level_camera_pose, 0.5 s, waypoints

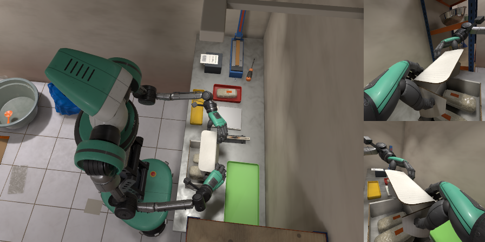R 144 1472 539, 3 78 62, 74 -43 51, 60, tips 16 9 125, 21 84 126, 4 84 125, -12 82 122, -28 83 110. L 162 1470 714, -9 78 -62, -61 45 66, 64, tips 15 -7 124, 21 -86 125, 4 -85 125, -13 -85 121, -28 -88 109. Base. Camera 1687, 0 87 49, 100 0 0
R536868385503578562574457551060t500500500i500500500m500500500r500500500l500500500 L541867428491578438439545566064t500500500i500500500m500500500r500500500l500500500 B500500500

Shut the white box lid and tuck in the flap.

R519880387538566565536425555041t500505500i500497500m500497500r500497500l500497500 L524880430524565428478576561059t501496501i501500500
